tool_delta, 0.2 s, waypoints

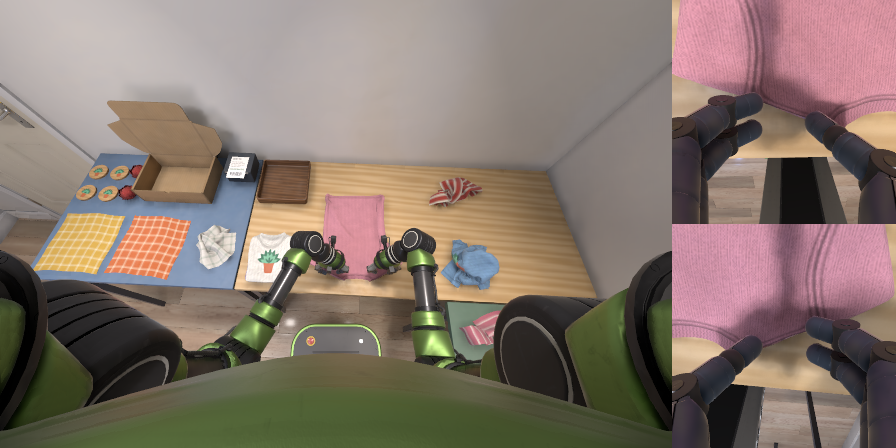R 168 897 269, 0 100 0, 99 -1 17, 32, tips 0 -25 146, 12 24 146, -12 24 147. L -15 897 268, -1 100 0, 98 1 -17, 31, tips 0 25 145, 12 -24 146, -12 -24 147. Base. Head 0 63. Camera 943, 0 89 45, 100 0 0

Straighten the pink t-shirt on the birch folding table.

R500500522500500500500t500499500i500501500m500501500 L500500520500500499501t500500500i500500500m500500500 B501500500 E502500
